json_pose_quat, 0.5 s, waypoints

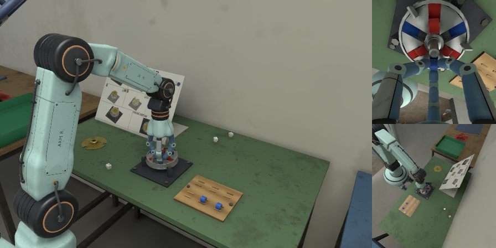R 369 -76 916, -9 -5 -100, -4 -100 5, 15, tips 0 -16 146, 14 8 146, -13 7 146. Base. Camera -375 -585 1523, 78 43 -47, 49 -87 2
{"arm": {"position": [0.369, -0.076, 0.916], "rotation": [0.025, 0.999, -0.023, -0.043], "gripper": 0.015, "thumb": [0.000, -0.016, 0.146], "index": [0.014, 0.008, 0.146], "middle": [-0.013, 0.007, 0.146]}, "base": [0.000, 0.000, 0.000]}

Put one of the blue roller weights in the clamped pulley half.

{"arm": {"position": [0.369, -0.076, 0.910], "rotation": [0.022, 0.999, -0.022, -0.041], "gripper": 0.000, "thumb": [0.000, -0.013, 0.144], "index": [0.011, 0.004, 0.145], "middle": [-0.012, 0.006, 0.146]}, "base": [0.000, -0.001, 0.000]}
